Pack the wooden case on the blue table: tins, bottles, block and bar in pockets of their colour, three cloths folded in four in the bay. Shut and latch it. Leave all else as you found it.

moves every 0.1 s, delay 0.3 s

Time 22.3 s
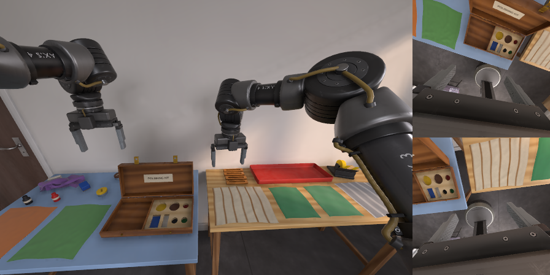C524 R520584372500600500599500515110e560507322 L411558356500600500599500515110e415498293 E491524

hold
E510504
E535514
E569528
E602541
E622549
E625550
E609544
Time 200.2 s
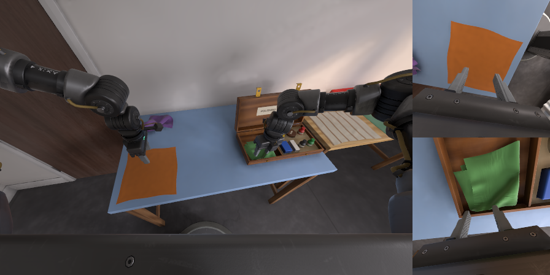C552 R565647343499600500596500528050e613549319 L435629328500600500518500402057e385526316 E500552

R508473499499491500500
R508478499499493500500
R506483500500495500500
R504488500500496500500
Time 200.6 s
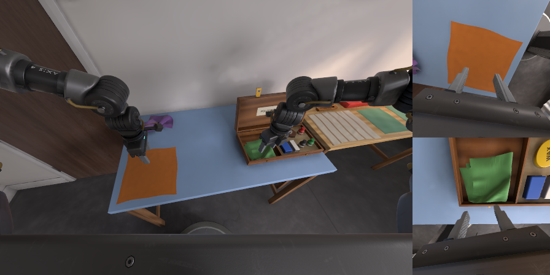C552 R568634342500600501591500542056e616538316 L435629328500600500518500402057e386526316 E500552

R502494500
hold
R500500500
hold
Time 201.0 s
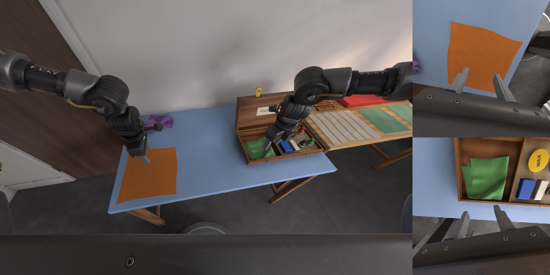C552 R570629342500600500588500547056e618535314 L435629328500600500518501402057e385526316 E500552

hold
B500500504
B500500516
B500500533
R498499500 B500500550
R497499501 L497501499 B500500562
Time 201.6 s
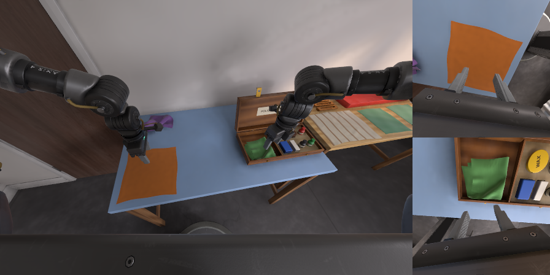C552 R570629342500600500588500547056e618535313 L435629328500600500518501402057e386526317 E500552

R497499501 B500500570
L498500499 B500500572
B500500569
B500500561
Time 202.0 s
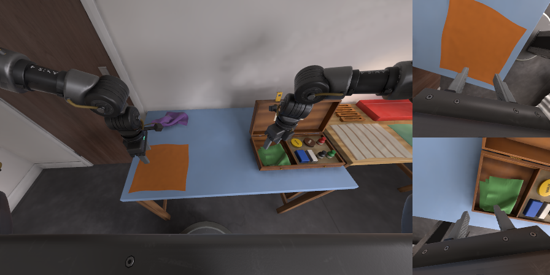C552 R570629342500600500588500547056e618535314 L435629328500600500518500402057e385526316 E500552

B500500550
B500500533
R502500499 L502499500 B500500515
L503499501
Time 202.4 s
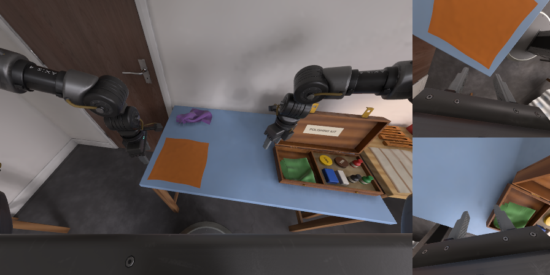C552 R570629342500600500588500547056e620535312 L435629328500600500518500402057e387526318 E500552

hold
hold
R500500500
hold
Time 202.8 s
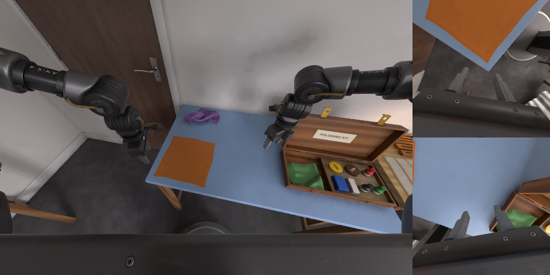C552 R570629342500600500588500547056e618535314 L435628328500600501518501402057e385526316 E500552

hold
hold
R493500499500498500500 L503501504500501500500
R484500498500495500500 L505503508500502500500
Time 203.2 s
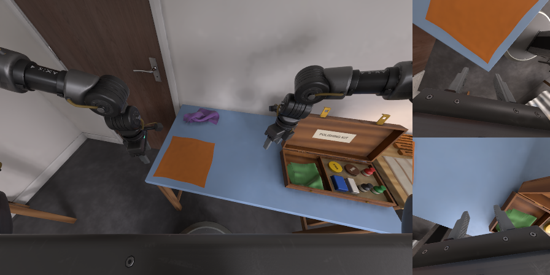C552 R570629342500600500588500547056e618535314 L435629328500600500518500402057e386526316 E500552

R472501497500491500500 L508505513500504500500
R466502497500489500500 L509507517500505500500
R460503496500487500500 L512509520500506500500
R458503496500487500500 L512510520500506500500
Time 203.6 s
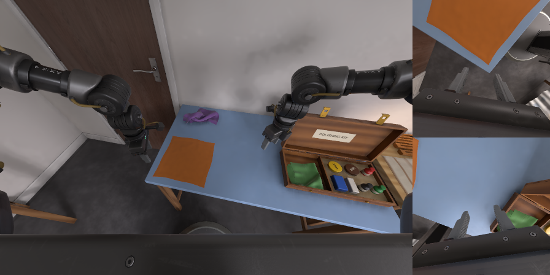C552 R566629342500600500586500550056e616535315 L436629330500600500516500401057e386526317 E500552

R457505496500486500500e463500519 L512511519500507500500
R458506496500486500500e463500517 L511511518500507500500
R459507497500486500500e464501515 L510512517500507500500
R459508497500486501500 L510513516501506500500
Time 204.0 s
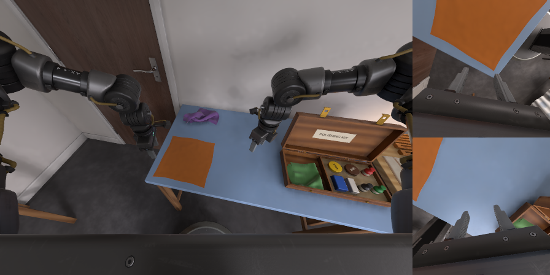C552 R551630340500600500577500564056e606536321 L441633337500600500509500400057e392529320 E500552

R460508498500486501500 L509513515501506500500
R460509498500486500500 L509514513500507500500
R461510499500486500500 L507514512500507500500
R461511499500486500500 L506515511500507499500
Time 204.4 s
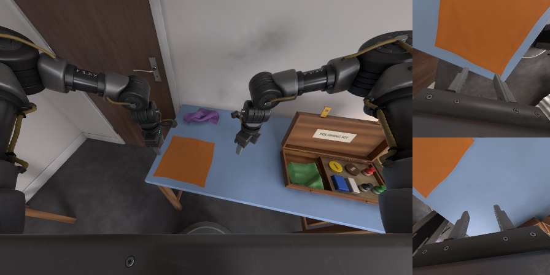C552 R536632339500600500564500577056e591536328 L445637343500600500500500400057e397532324 E500552

R462512500500486500500 L505516509500506499500
R463512500500486500500e460506505 L504516507500506500500
R461514501500488500500 L503516505500506500500e504517504
R459517501501489501500 L503516504501507500500e502518503
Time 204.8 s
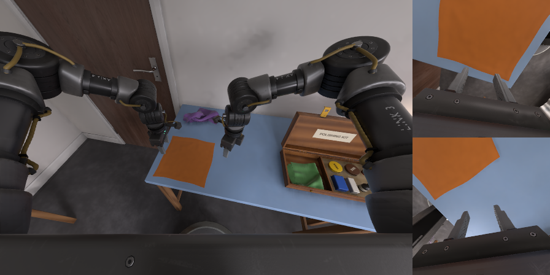C552 R519637339500600500546500589056e573540332 L448643348500600500490500401057e402538327 E500552

R458521502501490501500 L501517502501505500500
R460524502501489500500 L501517501500504500500
R468527502500490500500 L500518501
R478528501500490500500 L500519500
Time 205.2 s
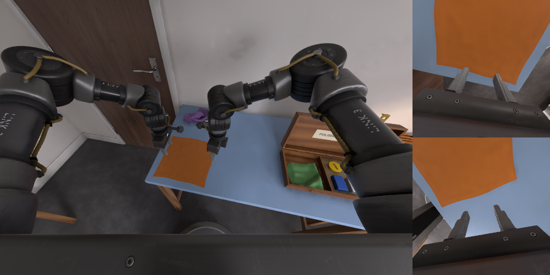C552 R504643339500600500532500595056e558545333 L449650350500600500482500402057e404544328 E500552

R488528501 L500518499
R495527500 L501515499
R500522500 L501512500
R501516500 L500509500e499511500
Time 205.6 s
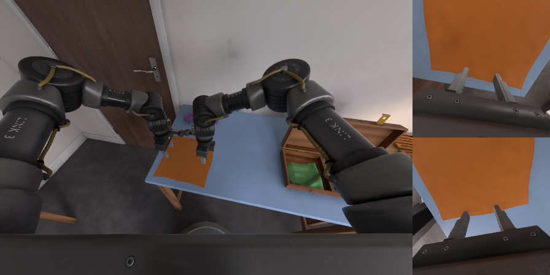C552 R494654340500600499520501598056e546553332 L449657350500600500480500402057e405550329 E500552

R501511500e500506499 L500507500e497511499
R500508500e498503499 L500506500e497510499
R500506500 L500506499e499509500
R500505500 L500505500
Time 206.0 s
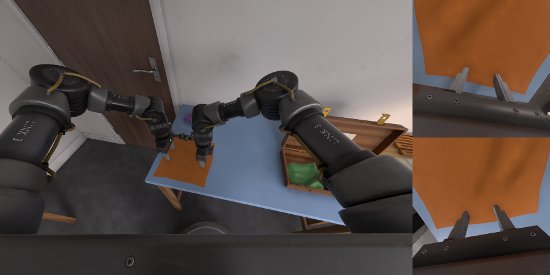C552 R494661340500600500520500598056e545558332 L449661350500600500480500402057e405553329 E500552

R500505500 L500504500
R500503500 L500503500
R500503500 L500503500
R500504499
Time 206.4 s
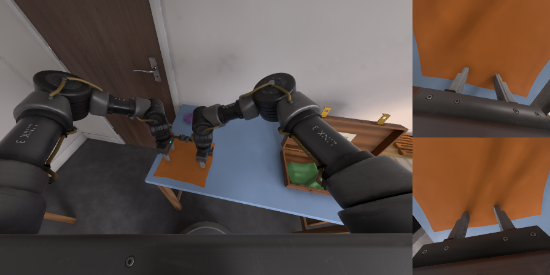C552 R494663340500600500520500598055e544559332 L449663350500600500480500402057e405556329 E500552

L500503500
hold
hold
R500504500500499500493 L500503500500500500492
hold
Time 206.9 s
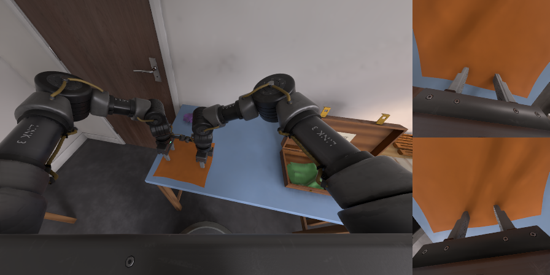C552 R494663340500600500520500598055e544559332 L449663351500600500480500402057e405557329 E500552

hold
L500503500500500500490
hold
L500503500500500500509
hold
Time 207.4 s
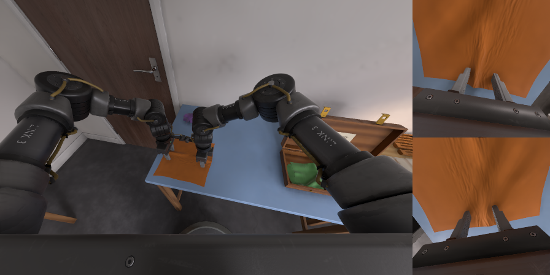C552 R494663340500600500520500598049e544559332 L449663351500600500480500402043e405557329 E500552

hold
R501504500500500500503 L499503500
hold
R501504500500500500495 L499503500500500500492
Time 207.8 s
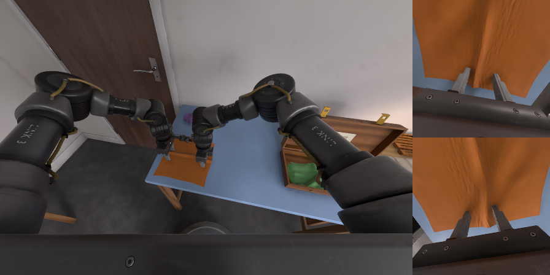C552 R494663340500600500520500598049e544559332 L449663350500600500480500402051e405556329 E500552

hold
hold
hold
L500503500500500500503
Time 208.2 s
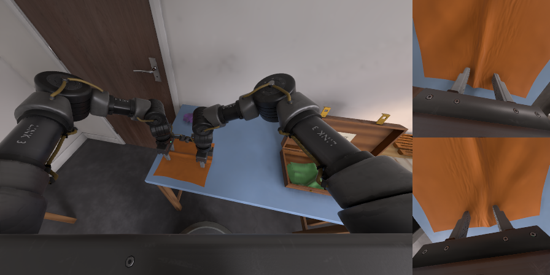C552 R494663340500600500520500598051e544559332 L449663350500600500480500402051e405556329 E500552

hold
R500504500499500500494 L500503500500500500497
hold
hold
R500504499500500500500
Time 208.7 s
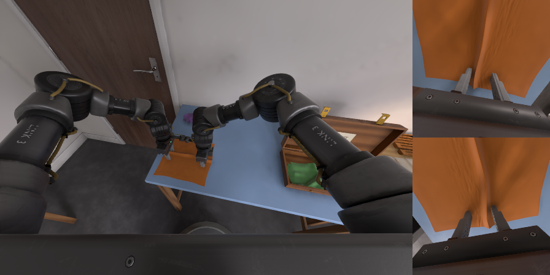C552 R494663340500600500520500598040e544559332 L449663350500600500480500402046e405556329 E500552

R500504500500500500495 L499503501500500500493
hold
R501504500
hold
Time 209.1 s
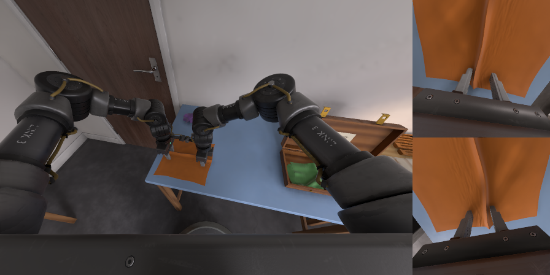C552 R494663340500600500520500598039e544559332 L449663350500600500480500402041e405557329 E500552

R501504500500500500494 L500503500500500500495
hold
hold
hold
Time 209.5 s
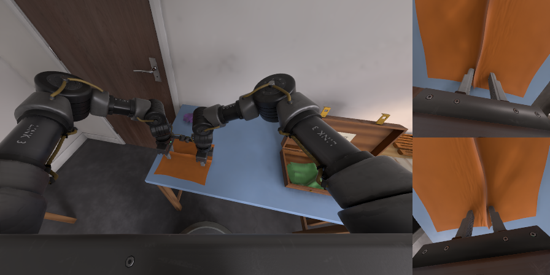C552 R494663340500600500520500598030e544559332 L449663350500600500480500402030e405557329 E500552

R501504500499500500494 L500503500500500500494
hold
hold
hold
R500504500500500500495 L499503501499500500494
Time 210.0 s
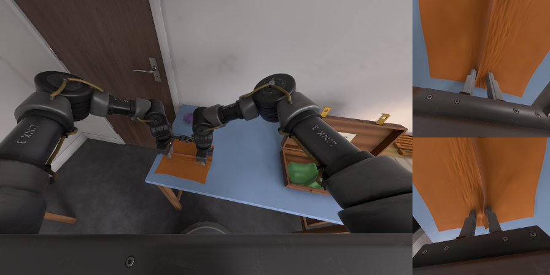C552 R494663340499600500520500598024e545560332 L449663350500600501480501402024e405556329 E500552

hold
hold
hold
R501504500499500500494 L500503500500500500496
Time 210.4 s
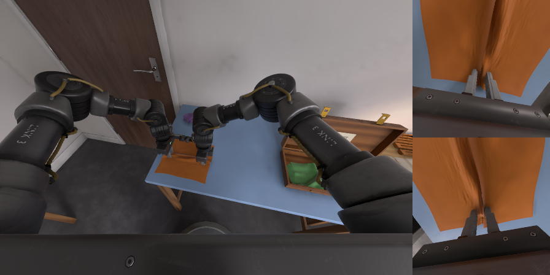C552 R494663340499600500520500598019e545560332 L449663350500600500480500402018e405556329 E500552

hold
hold
hold
R501504499500500499496 L499503500500500500495
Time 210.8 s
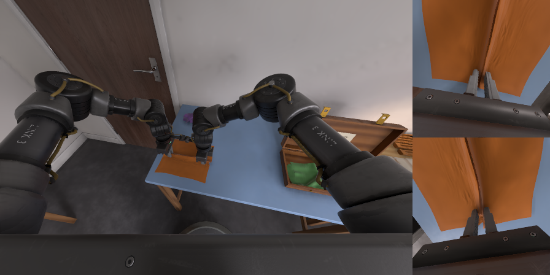C552 R494663340499600500520500598014e545560332 L449663350500600500480500402014e405557329 E500552

hold
hold
hold
R500504500499500500497 L499503500499500500497
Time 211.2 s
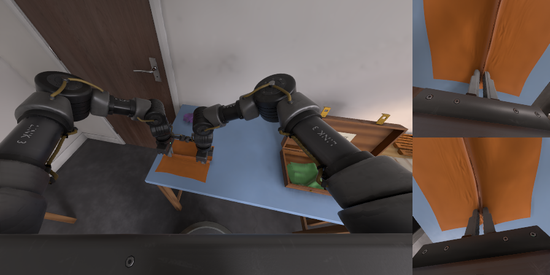C552 R494663340500600500520500598009e544559332 L449663350500600500480500402009e405557329 E500552

hold
R500504500500500500504 L500503500500500500504
hold
R500504500500500500497 L500503500500500500497
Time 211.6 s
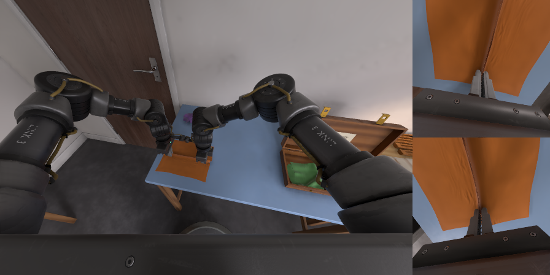C552 R494663340500600500520500598004e544560332 L449663351500600500480500402004e405557329 E500552

R500504499499500500497
L499503500499500500497
hold
hold
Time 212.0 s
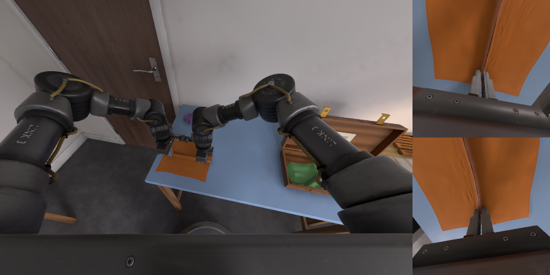C552 R494663340500600500520500598005e544560332 L449663351500600501480501402003e405557329 E500552

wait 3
R501500500 L500499500
R501496500 L500495500
R500489500 L500489501
R500483500 L500483501
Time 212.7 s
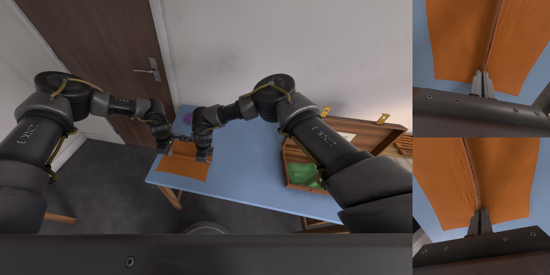C552 R494663340500600500520500598003e544559332 L449663350500600500480500402003e405556329 E500552

R500480500 L500479501
R501479501 L500479500
R501479501 L500480501
R501479502 L500480501
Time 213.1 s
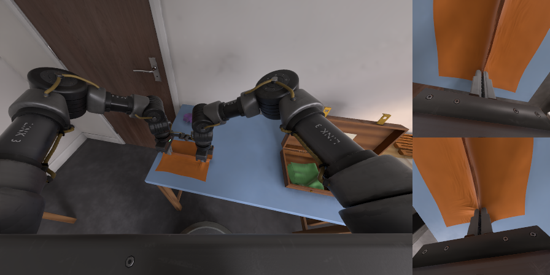C552 R494659340500600500520500598003e545557332 L449658350500600500480500402003e404554329 E500552

R502480502500498500500 L501479501500499500500
R503480503500497500500e504481500 L502479501500497500500
R505479504500497500500 L504479500500496500500
R507479505500497500500 L506480500e505483500
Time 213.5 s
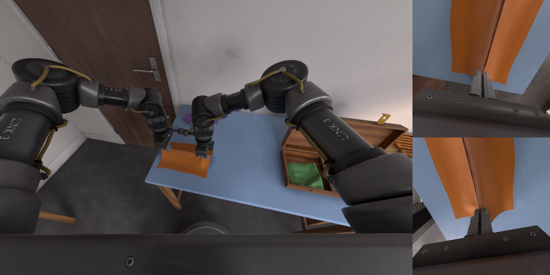C552 R494651340500600500520500598003e547552332 L449651351500600500480500402003e403549328 E500552

R510480507500497500500 L508480500500497500500e505483500
R511481507500497500500 L510481500500497500500
R513483507500497500500 L511482500500496501500
R513484508500497500500 L511484500500497501500
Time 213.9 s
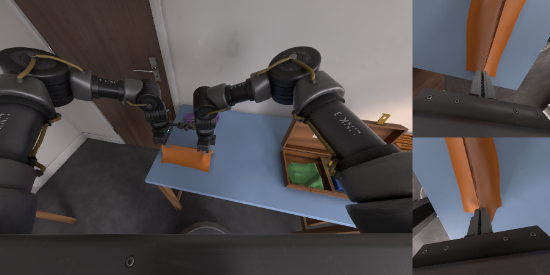C552 R497642343500600500515500599003e550543332 L451642351500600500484500401003e404542328 E500552

R513486508500496500500 L511486500500496500500
R513487509500495499500 L512488500500496500500
R513489510500494499500 L512489501500495500500
R514491511500494499500 L513490501500494500500
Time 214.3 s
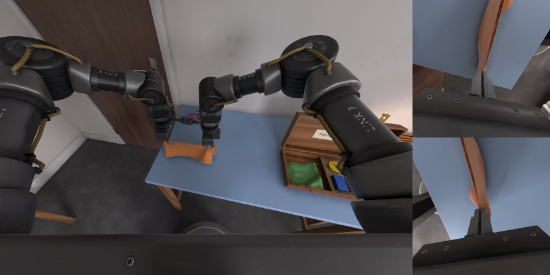C552 R501637345499600500512500599003e554539332 L454636351500600500488500401003e406539328 E500552

R515491513500494500500 L514491502500493500500
R516492513500493500500 L516492502500493500500
R517493514500493500500 L517493502500493500500
R517494514500493500500 L517494502500493500500
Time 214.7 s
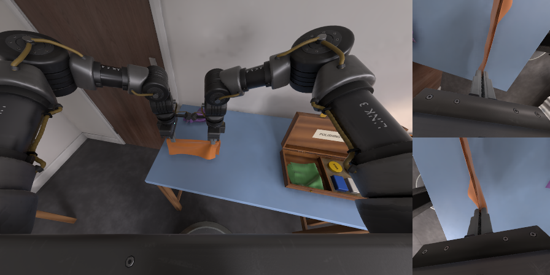C552 R506632349500600500504500600003e558535332 L459632351500600500495500400003e409536329 E500552

R517496515500493500500 L517496502500493500500
R517498515500493500500 L518499502500493500500
R518501516500493500500 L519501502500492500500
R517502515500493500500 L519502502500492500500
